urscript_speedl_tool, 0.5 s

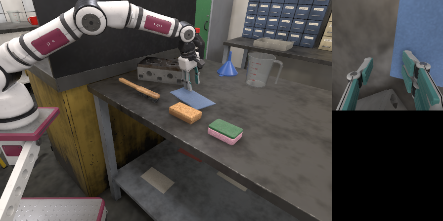R 129 386 916, 22 96 17, -76 28 -59, 50. Camera 1281, 1 50 86, 100 -1 0

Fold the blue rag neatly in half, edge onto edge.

speedl(in_tool([0.068, 0.053, -0.132, -0.30, -0.03, -0.11]), a=5)
rq_move(48)
